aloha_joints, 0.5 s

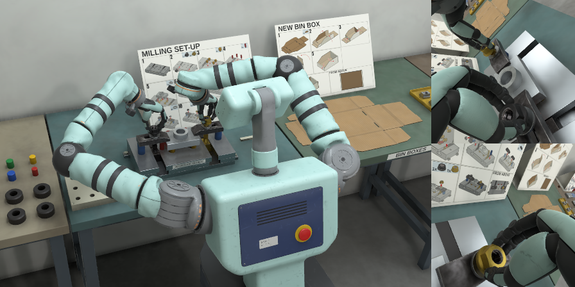R joints 143 27 -103 81 -120 126 -89, 542 -1 139, 0 0 -100, 46 -89 0, 22, tips 10 22 104, 20 55 105, 5 57 106. L joints 94 74 -53 98 146 -89 -9, 541 175 140, 0 0 -100, -13 99 0, 21, tips 17 -22 104, 20 -54 104, 6 -56 104. Torso joints 112. Base. Camera -824 523 1135, 74 -30 -60, -35 -94 4
[1.647, 1.293, -0.919, 1.706, 2.543, -1.551, -0.163, 0.25, 0.017, -0.022, 0.104, 0.020, -0.054, 0.104, 0.006, -0.056, 0.104, 2.491, 0.467, -1.802, 1.412, -2.098, 2.199, -1.548, 0.27, 0.010, 0.022, 0.104, 0.020, 0.055, 0.105, 0.005, 0.057, 0.106, 0.112, 0.000, 0.000, 0.000]

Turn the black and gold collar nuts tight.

[1.676, 1.377, -0.966, 1.862, 2.285, -1.361, 0.199, 0.33, 0.017, -0.018, 0.104, 0.020, -0.057, 0.104, 0.006, -0.059, 0.104, 2.481, 0.574, -1.750, 1.598, -2.141, 1.998, -1.646, 0.36, 0.011, 0.017, 0.104, 0.020, 0.059, 0.105, 0.005, 0.060, 0.105, 0.112, 0.000, 0.000, -0.001]
